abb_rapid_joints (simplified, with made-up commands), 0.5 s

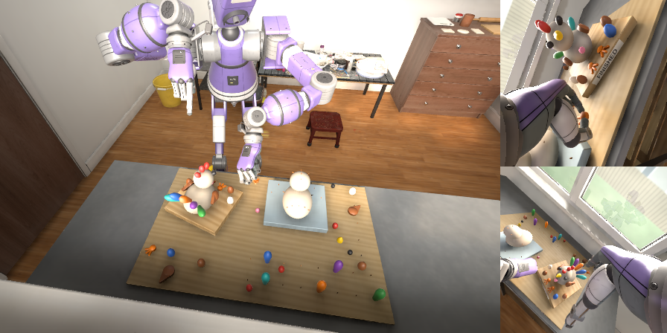R joints 141 41 -73 104 -102 98 -119, 535 -125 327, 0 0 -100, 100 0 0, 72, tips 15 -12 123, 15 106 124, 6 44 74, -10 40 66. L joints 112 30 -91 99 39 -67 34, 610 56 39, 26 33 -91, -79 62 0, 5, tips 18 -31 107, 18 -59 109, 6 -44 64, -10 -42 58. Torso joints 342. Base. Camera 1204 -1 728, -69 5 -72, 7 100 0
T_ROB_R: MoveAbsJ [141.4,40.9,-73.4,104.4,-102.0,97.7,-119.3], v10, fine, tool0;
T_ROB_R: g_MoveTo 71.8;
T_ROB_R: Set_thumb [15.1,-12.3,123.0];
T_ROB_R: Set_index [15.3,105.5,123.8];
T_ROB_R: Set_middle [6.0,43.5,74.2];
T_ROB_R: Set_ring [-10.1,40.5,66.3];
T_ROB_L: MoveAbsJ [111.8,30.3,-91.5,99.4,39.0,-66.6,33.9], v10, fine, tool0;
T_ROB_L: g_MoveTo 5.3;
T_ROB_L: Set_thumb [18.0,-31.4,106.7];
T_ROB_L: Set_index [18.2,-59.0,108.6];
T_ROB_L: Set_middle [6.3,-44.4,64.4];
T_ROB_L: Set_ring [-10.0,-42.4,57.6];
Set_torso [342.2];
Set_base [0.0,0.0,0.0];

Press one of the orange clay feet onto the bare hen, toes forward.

T_ROB_R: MoveAbsJ [141.5,40.9,-73.4,104.4,-101.9,97.8,-119.3], v10, fine, tool0;
T_ROB_R: g_MoveTo 71.7;
T_ROB_R: Set_thumb [14.9,-12.0,123.1];
T_ROB_R: Set_index [15.4,105.7,124.1];
T_ROB_R: Set_middle [5.9,43.2,74.7];
T_ROB_R: Set_ring [-10.0,40.6,66.3];
T_ROB_L: MoveAbsJ [110.7,23.5,-90.6,96.7,35.0,-84.6,52.6], v60, fine, tool0;
T_ROB_L: g_MoveTo 0.0;
T_ROB_L: Set_thumb [17.9,-32.6,105.0];
T_ROB_L: Set_index [18.8,-54.6,106.1];
T_ROB_L: Set_middle [6.3,-44.5,64.4];
T_ROB_L: Set_ring [-10.0,-41.6,58.2];
